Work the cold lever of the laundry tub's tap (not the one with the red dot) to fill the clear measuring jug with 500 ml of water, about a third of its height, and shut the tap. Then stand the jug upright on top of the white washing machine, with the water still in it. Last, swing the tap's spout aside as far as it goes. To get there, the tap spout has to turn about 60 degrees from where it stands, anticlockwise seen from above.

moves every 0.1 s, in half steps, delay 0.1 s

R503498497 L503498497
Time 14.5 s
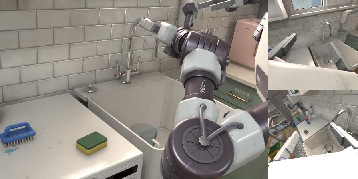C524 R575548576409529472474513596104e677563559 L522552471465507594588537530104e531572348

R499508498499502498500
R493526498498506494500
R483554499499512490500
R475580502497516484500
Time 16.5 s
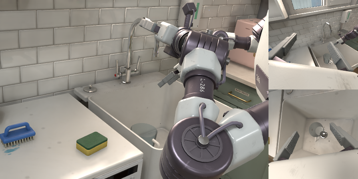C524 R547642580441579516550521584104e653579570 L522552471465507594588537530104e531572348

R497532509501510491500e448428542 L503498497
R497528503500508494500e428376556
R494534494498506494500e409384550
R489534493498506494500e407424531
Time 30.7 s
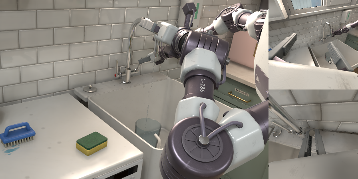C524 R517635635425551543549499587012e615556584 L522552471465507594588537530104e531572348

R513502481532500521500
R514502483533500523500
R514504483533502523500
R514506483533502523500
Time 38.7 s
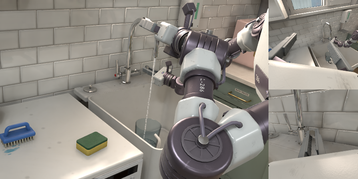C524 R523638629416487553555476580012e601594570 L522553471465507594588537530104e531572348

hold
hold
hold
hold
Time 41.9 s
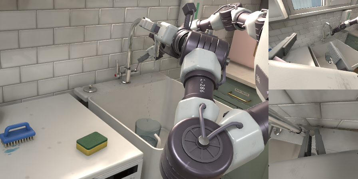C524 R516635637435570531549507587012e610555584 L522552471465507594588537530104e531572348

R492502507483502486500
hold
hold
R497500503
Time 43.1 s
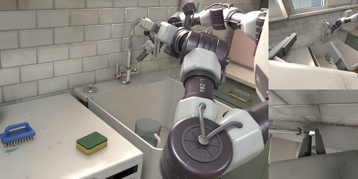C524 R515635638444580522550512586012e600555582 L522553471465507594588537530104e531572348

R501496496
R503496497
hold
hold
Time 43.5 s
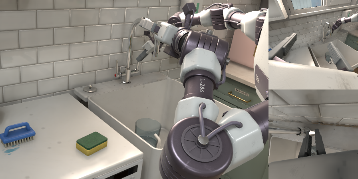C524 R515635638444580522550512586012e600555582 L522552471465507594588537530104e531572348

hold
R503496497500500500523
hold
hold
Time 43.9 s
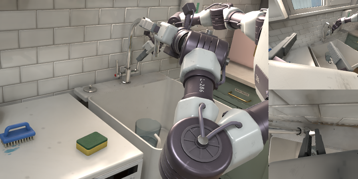C524 R515635638444580522550511586013e600555582 L522553471465507594588537530104e531572348

hold
R503498497
hold
R503496497500500500503
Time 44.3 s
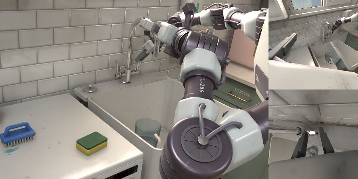C524 R516635638444580522550512586036e600555582 L522553471465507594588537530104e531572348

R508488493499500503500
R519478488499502503506
R540468475
R561468460
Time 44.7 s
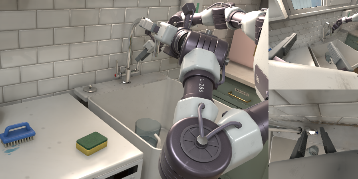C524 R517633637444580521550513585043e603554583 L522553471465507594588537530104e531572348

R572498448
R574540441
R567570441
R562580443
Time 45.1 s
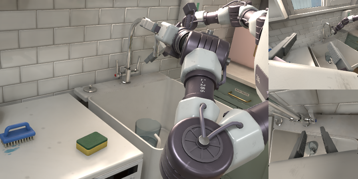C524 R530633628444580522551512585043e621551584 L522552471465507594588537530104e531572348

R555586441497500499500
R548586441497504499503
R542586441496514493503
R535584445491526486500
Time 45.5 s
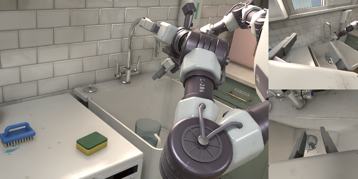C524 R541651616445580522552513585044e625551583 L522553471465507594588537530104e531572348

R524584444488532483500
R518586444490536482500
R514584445490534482500
R514580445490532482500e421542489
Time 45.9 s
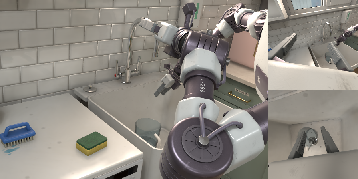C524 R546669605458587526570512571046e616556584 L522553471465507594588537530104e531572348

R512562458493524485500
R507540470495516491500
R507520483498510494500
R504506492499504498500
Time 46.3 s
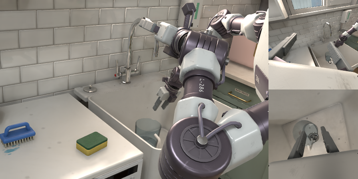C524 R548683596472592527582508557046e603563582 L522553471465507594588537530104e531572348

R501498497
hold
hold
hold
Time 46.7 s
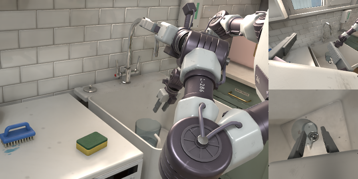C524 R548684596473592527583508555046e602564582 L522552471465507594588537530104e531572348

hold
hold
R502496499
hold
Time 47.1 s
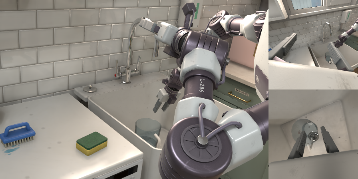C524 R548684596473592527583508555046e602564582 L522553471465507594588537530104e531572348

hold
hold
R500514500
R500530500
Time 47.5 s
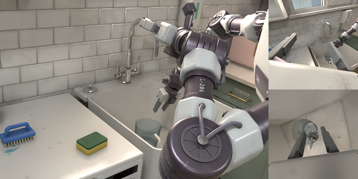C524 R548683596473592527583508555046e602564582 L522553471465507594588537530104e531572348

R503550501
R503560501500500500497
R504562501
R502558499501500502494
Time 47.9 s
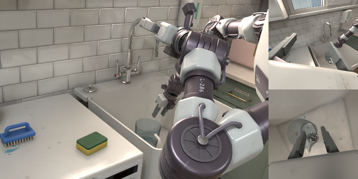C524 R548693597473593527583508555046e597570579 L522553471465507594588537530104e531572348

R502556499
R500552500
R500544500
R499534498
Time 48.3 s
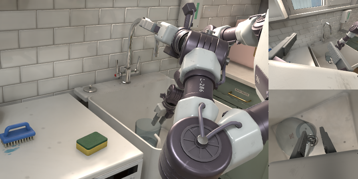C524 R548705597473592527583508555040e593580575 L522552471465507594588537530104e531572348

R501520497
R501506497500502500497
hold
R502496499500500500461
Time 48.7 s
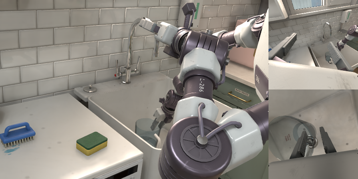C524 R548710597473592527583508555039e591585572 L522553471465507594588537530104e531572348

hold
hold
hold
hold
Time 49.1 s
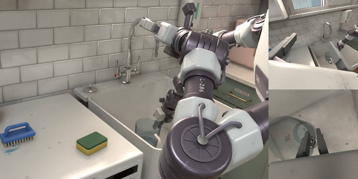C524 R548710597473592527583508555015e591585572 L522552471465507594588537530104e531572348

hold
hold
hold
hold
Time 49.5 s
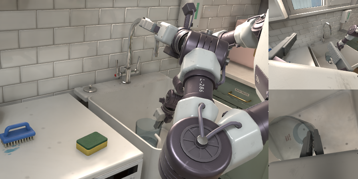C524 R548710597474592527583507555007e591585572 L522553471465507594588537530104e531572348

hold
R499492498e492496496 L503494497
R499480498e492482496 L503480497e501488502
R499460498e496464499 L503464497e501470502
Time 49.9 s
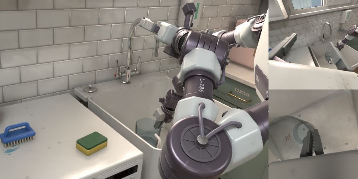C524 R548710597474593528583507555007e590585572 L522552471465507594588537530104e531572348

R501444497e503450503 L503448497e498452501
R503432497e507440508 L505442494e496444501
R501436496e506444506 L505446494e496448501
R501444497e503452503 L503452497e499456503
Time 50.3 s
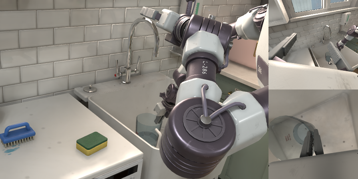C524 R548703597474593528583507555007e590575572 L522545471465507594588537530104e531562348

R501460497e496466495 L501464497e505472503
R502476499499500503500e495484491 L503480497e503490503
R501490496 Le503502503
hold
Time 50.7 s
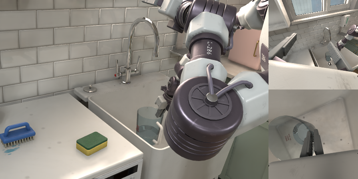C524 R548693597474592528583507555007e590568572 L522536471465507594588537530104e531555348

hold
L503496497
hold
R501488491
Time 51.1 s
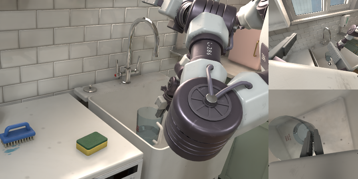C524 R548694597474593528583507555007e590568572 L522536471465507594588537530104e531556348

R500478481499498504500
R501462464499496504500
R502446445497494503500
R501432430496494501500
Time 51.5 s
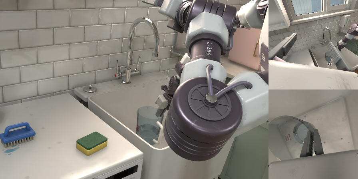C524 R548691594473592528582508556007e591565574 L522536471465507594588537530104e531556348

R499420418497492503500
R496414415499490503500
R491408417499490503500
R482406422499490503500
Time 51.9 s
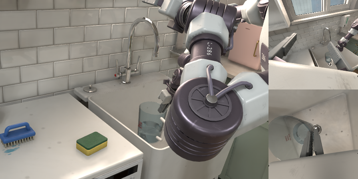C524 R548676579471592526579508560007e596555579 L522536471465507594588537530104e531556348

R475402426497490503500
R467400435497488503500e490464501
R459398444499488503500e479464500
R452396448499488503500e474468496
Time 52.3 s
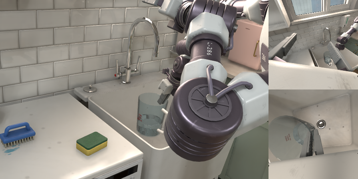C524 R543657565470592523574508566007e598546581 L522536471465507594588537530104e531556348

R451396451499490503500e468470493
R449400451499490503500e457470489 Le508506499
R444402449499488503500
R431414446497486503500
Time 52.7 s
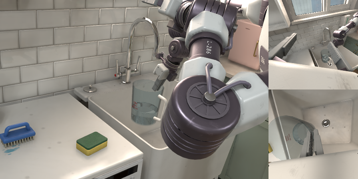C524 R533637556468592521569507572007e592540580 L522536471465507594588537530104e530555348

R416432447497486503500
R402452449499488503500
R394474450499488503500
R390488451499488503500
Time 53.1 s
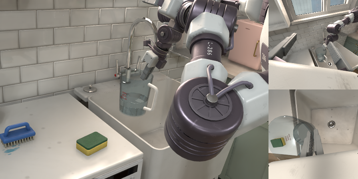C524 R517624546466592517561508579007e578535575 L522536471465507594588537530104e531556348

R391494455499488503500
R391494455497488505500e421500441 Le502504499
R394494456497488505500
R394494456497486505500
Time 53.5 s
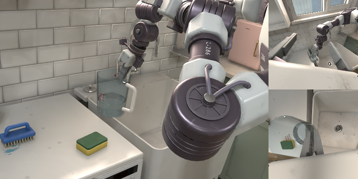C524 R494624538465593515555507583007e561535565 L522536471465507594588537530104e531555348

R398494457497488503500
R413498463499490503500
R432504471499492504500
R456512480499494504500
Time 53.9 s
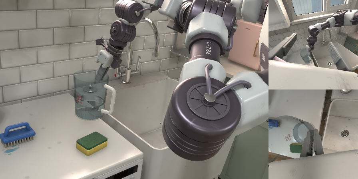C524 R473624530464593511547508588007e547536551 L522536471465507593588537530104e531555348

R475518487497496503500
R489524493
R497528499
R501528497
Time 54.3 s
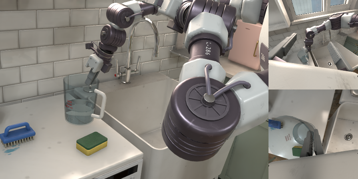C524 R465629528463592510545508589007e543539546 L522536471465507594588537530104e531555348

R503526497
R504520499
hold
R506502498
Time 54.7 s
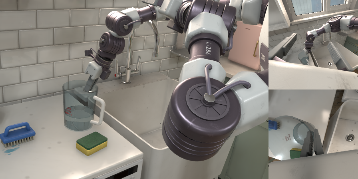C524 R465635528463592510545508589007e543543544 L522536471465507594588537530104e531555348

hold
hold
R502496499499500503500
hold
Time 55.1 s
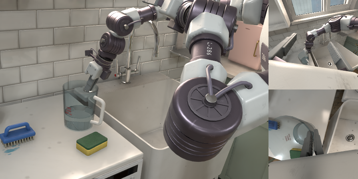C524 R465635528462592510545508589007e543543544 L522536471465507594588537530104e531555348

hold
hold
R504494499
hold
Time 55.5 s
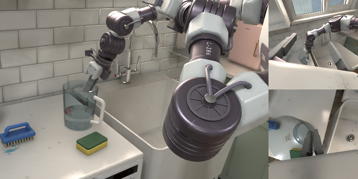C524 R465635528462592510544508589007e543543545 L522536471465507594588537530104e531555348

hold
hold
R504494499499500503500
hold
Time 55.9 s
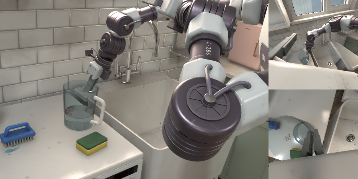C524 R465635528462592510544509589007e543543545 L522536471465507594588537530104e531555348

hold
hold
R503498497500500500529
hold
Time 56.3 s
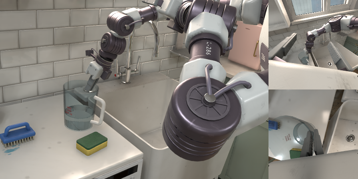C524 R465635528461592510544509589007e543543545 L522536471465507594588537530104e531555348

hold
hold
hold
hold
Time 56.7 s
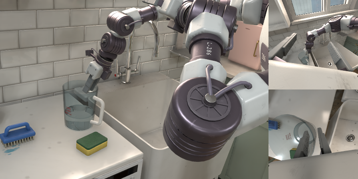C524 R465635527461592511544508589032e543543545 L522536471465507594588537530104e531555348

R502498499
R502486499499500498500
R503472497501500496505
R503446497
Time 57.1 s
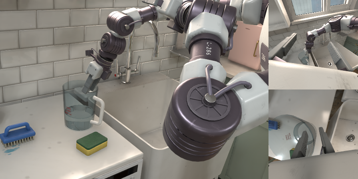C524 R465634528462592510544509589036e543543545 L522536471465507594588537530104e531555348

R506424498500500500511
R518412511500502500500
R534416527502506499512
R554436550502514499500
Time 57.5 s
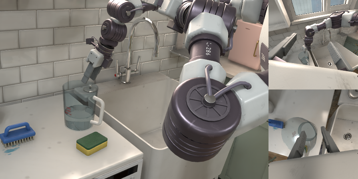C524 R466621528463592511545508589048e544535548 L522536471465507594588537530104e531555348

R571458572504522499514
R579476584504524499500
R581482585504524499513
R582482587503524497500e556482550
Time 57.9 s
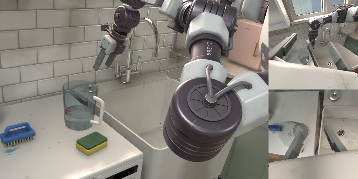C524 R479611541465592517556506583066e554530559 L522536471465507594588537530104e531555348

R581480585503524497514e556466543
R583480585506524498500e556460539
R585482582506524498513e560468538
R582482581504524499500e560484536
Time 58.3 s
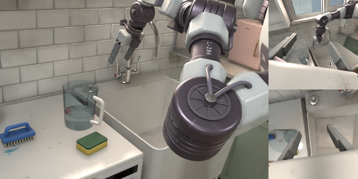C524 R495608558469592525569504572085e567524569 L522536471465507594588537530104e531555348

R574484575504522499507e556492531
R561488560503518497500e545490522
R542490541501512497500
R523492520502506499500
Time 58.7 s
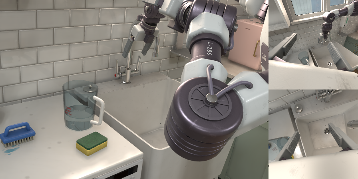C524 R510605573474591531579501561096e579521575 L522536471465507594588537530104e531556348

hold
hold
hold
R504498499
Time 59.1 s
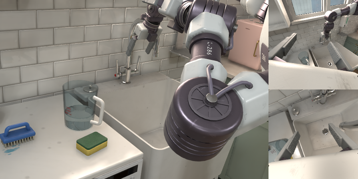C524 R513604576475591533581501559096e582521577 L522536471465507594588537530104e531555348

R507498502
R516498505500494500500
R528496508500488500500
R537496511500482500500
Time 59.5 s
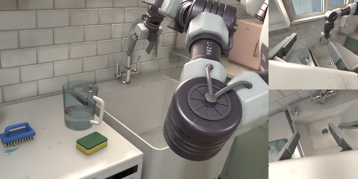C524 R514605577475591532580501560096e584522577 L522536471465507594588537530104e531555348

R545498517500478500500
R551498522500476500500
R554498531500476500500
R558498543500476500500
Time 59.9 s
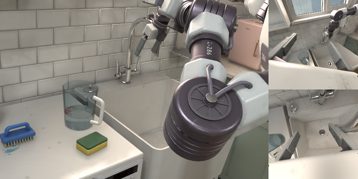C524 R522604580471591528570501571096e597525582 L522536471465507594588537530104e531555348

R561498552500474500500
R559498561500474500500
R552498565500474500500
R543498568500474500500
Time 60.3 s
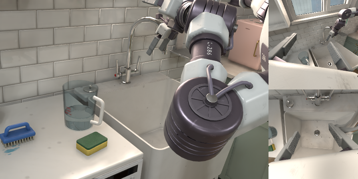C524 R534604591466591523556500583096e617532584 L522536471465507594588537530104e531556348

R537498572500472500500
R530498574500472500500
R522498569500476500500
R514496552501482502500
